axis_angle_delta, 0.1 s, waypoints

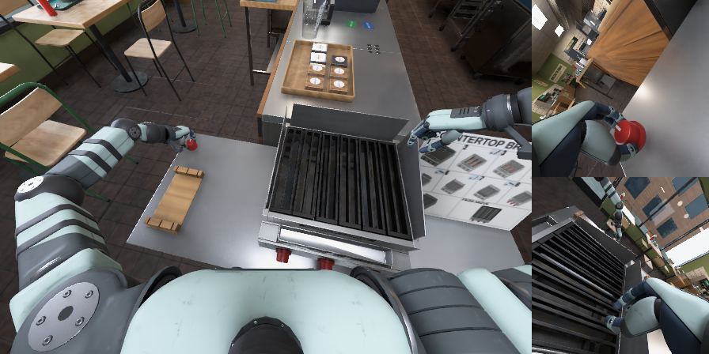R 399 -371 1047, 1 0 -100, 57 82 1, 6, tips 13 26 105, 13 53 106, 5 37 62, -8 34 55. L 624 328 792, 7 -1 -100, -94 35 -7, 27, tips 12 -20 104, 20 -60 106, 5 -59 105, -8 -36 47. Base. Head 0 60. Camera 121 -1 1386, 49 0 -87, 0 -100 0

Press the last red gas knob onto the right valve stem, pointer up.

right position: 0.0 0.0 0.0; rotation: 0.64 0.16 -0.75 0.6; gripper: 0.7; thumb: 0.0 -0.1 0.1; index: -0.1 0.0 -0.1; middle: 0.0 0.0 0.0; ring: 0.0 0.0 0.0
left position: -2.7 -2.1 5.2; rotation: -0.19 -0.97 -0.13 14.0; gripper: 1.3; thumb: 0.1 -1.0 -0.3; index: -0.1 0.8 -0.1; middle: 0.0 0.3 0.0; ring: 0.0 0.1 0.1
base: 0.0 0.0 0.0
head: 0.7 -0.6
